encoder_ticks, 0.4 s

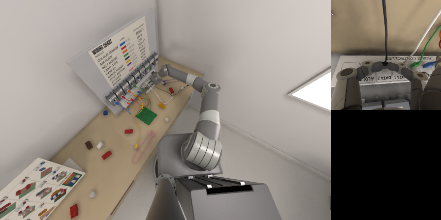R joints 31 103 83 75 -98 52 -122, 770 250 78, 26 56 -79, -85 52 10, 9, tips 0 -19 158, 30 126 155, 0 13 161, -30 112 167. Torso joints 853. Base. Head -4 62. Camera 4 151 923, 47 -3 -88, -7 -100 0
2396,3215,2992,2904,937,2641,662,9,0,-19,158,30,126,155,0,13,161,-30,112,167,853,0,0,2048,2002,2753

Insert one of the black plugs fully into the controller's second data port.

2387,3213,2988,2900,933,2634,668,0,0,-11,153,30,126,155,0,0,154,-30,118,163,853,0,0,2048,2004,2753
